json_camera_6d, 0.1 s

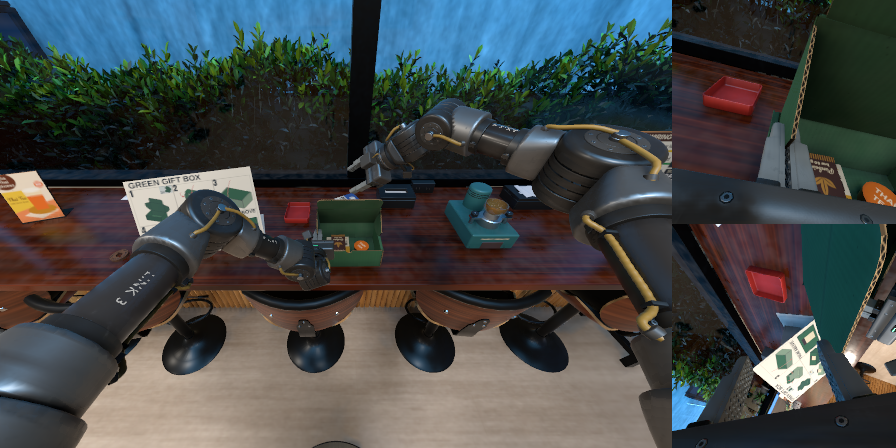R 52 -135 677, -60 27 75, 7 96 -29, 64. L -63 33 796, -1 -52 86, 100 -1 1, 2. Base. Head 0 40. Camera 652, 0 -77 -64
{"right": {"position": [0.052, -0.135, 0.677], "rotation": [0.795, 0.122, 0.594, 0.067, 0.956, -0.287], "gripper": 0.064}, "left": {"position": [-0.063, 0.033, 0.796], "rotation": [-0.009, -0.855, -0.518, 1.000, -0.014, 0.007], "gripper": 0.002}, "base": [0.000, 0.000, 0.000], "head": [0.000, 0.699]}

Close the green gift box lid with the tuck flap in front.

{"right": {"position": [0.049, -0.134, 0.707], "rotation": [0.815, 0.209, 0.541, 0.004, 0.931, -0.365], "gripper": 0.064}, "left": {"position": [-0.063, 0.033, 0.796], "rotation": [-0.016, -0.855, -0.519, 1.000, -0.019, 0.001], "gripper": 0.000}, "base": [0.000, 0.000, 0.000], "head": [0.000, 0.699]}
